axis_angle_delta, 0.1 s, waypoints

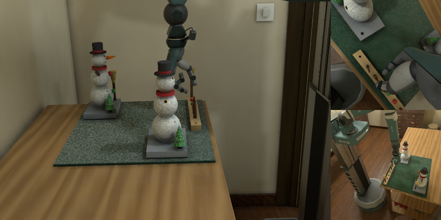R 414 58 128, -59 -13 -80, 78 17 -61, 10, tips 15 29 124, 15 65 126, 6 43 74. Base. Camera 467 1360 517, 2 -94 -34, -100 -1 -3

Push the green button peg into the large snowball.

position: 0.4 -1.0 -0.1; rotation: 0.01 -0.04 -1.00 13.0; thumb: 0.0 0.0 0.0; index: 0.0 0.0 0.0; middle: 0.0 0.0 0.0
